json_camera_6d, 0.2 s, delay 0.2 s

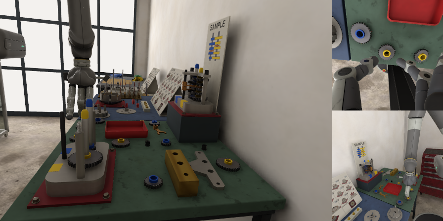R -334 3 793, -7 97 21, 29 22 -93, 42, tips 0 -34 176, 30 121 160, 0 31 178, -30 123 158. Base. Camera 300, 8 -97 -25
{"arm": {"position": [-0.334, 0.003, 0.793], "rotation": [0.954, 0.004, 0.299, 0.291, 0.224, -0.930], "gripper": 0.042, "thumb": [0.000, -0.034, 0.176], "index": [0.030, 0.121, 0.160], "middle": [0.000, 0.031, 0.178], "ring": [-0.030, 0.123, 0.158]}, "base": [0.000, 0.000, 0.000]}

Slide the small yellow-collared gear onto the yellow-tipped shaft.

{"arm": {"position": [-0.335, 0.009, 0.794], "rotation": [0.953, 0.001, 0.304, 0.296, 0.230, -0.927], "gripper": 0.042, "thumb": [0.000, -0.034, 0.175], "index": [0.030, 0.125, 0.156], "middle": [0.000, 0.032, 0.178], "ring": [-0.030, 0.125, 0.157]}, "base": [0.000, 0.000, 0.000]}
